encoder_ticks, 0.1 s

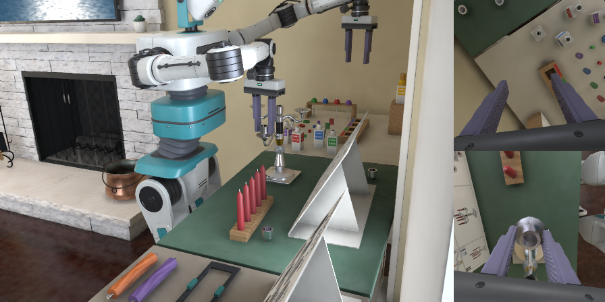R joints 97 17 -90 114 -82 89 -160, 329 -11 1002, -1 0 -100, -98 21 1, 41. L joints 122 50 -111 53 -76 106 -112, 520 480 1159, 0 0 -100, -92 39 0, 70. Torso joints 400. Base. Camera 857 -1291 1426, -44 83 -34, 89 45 -5
3153,2237,1028,3347,1110,3065,225,41,3440,2620,787,2656,1179,3254,779,70,400,0,0,2048

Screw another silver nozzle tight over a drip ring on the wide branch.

3153,2237,1028,3347,1110,3065,226,17,3440,2619,787,2655,1179,3254,778,70,400,0,0,2048
